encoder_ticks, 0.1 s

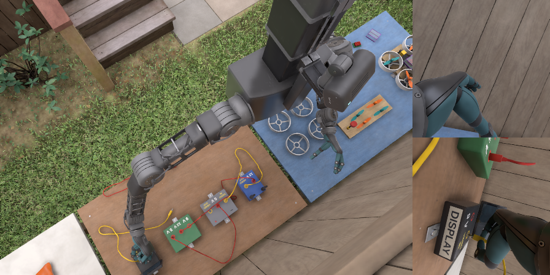R joints 10 86 -86 62 96 53 -53, 303 -836 74, 48 -79 -38, 86 52 -1, 0, tips 19 36 106, 19 57 107, 7 45 61, -10 44 55. L joints -42 29 -15 134 -49 -4 119, 351 98 191, 44 -80 -40, -89 -32 -34, 96, tips 15 12 123, 21 -106 124, 4 -106 125, -13 -107 122. Torso joints 441. Base. Camera 333 -471 1530, -25 13 -96, 50 87 -2
2157,3031,1075,2758,3135,2650,1440,0,19,36,106,19,57,107,7,45,61,-10,44,55,1575,2379,1876,3569,1489,2008,3398,96,15,12,123,21,-106,124,4,-106,125,-13,-107,122,441,0,0,2048

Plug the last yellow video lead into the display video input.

2156,3022,1075,2748,3134,2651,1441,0,20,48,99,22,44,99,7,45,61,-10,44,55,1575,2379,1876,3569,1489,2008,3398,96,15,12,123,21,-106,124,4,-106,125,-13,-107,122,441,0,0,2048
